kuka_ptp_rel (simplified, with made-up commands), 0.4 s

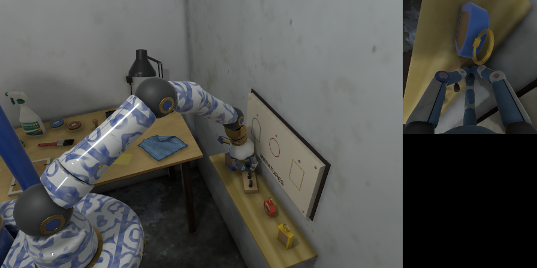R joints -38 59 1 73 -11 34 29, 572 375 39, 26 8 -96, 91 31 27, 0, tips 0 -6 145, 8 5 146, -8 4 146. Torso joints 509. Base. Camera 395 -403 820, 1 79 -62, 100 -5 -4

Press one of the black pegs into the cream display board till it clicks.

PTP_REL {A1 -0.02, A2 -2.64, A3 0.12, A4 1.58, A5 0.12, A6 1.06, A7 -0.14}
GRIP(43.7)
SET_index({index_x -1.3, index_y -0.6, index_z -2.3})
SET_middle({middle_x 0.8, middle_y -0.7, middle_z -2.4})
